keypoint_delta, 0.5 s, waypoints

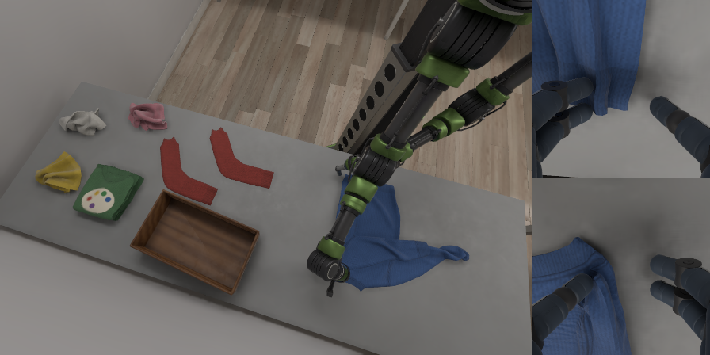R 246 1029 -15, 0 100 0, -96 0 28, 46, tips 0 -32 146, 12 31 147, -12 31 146. L 366 1029 382, 0 100 0, -96 0 28, 46, tips 0 32 145, 12 -31 146, -12 -31 146. Base. Camera 1835, 1 94 34, 100 -1 0

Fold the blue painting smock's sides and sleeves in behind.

R492485503501500500501501500t500499500i500501500m500500500 L491486503502500499494501501t500500500i500500500m500500500 B500500500
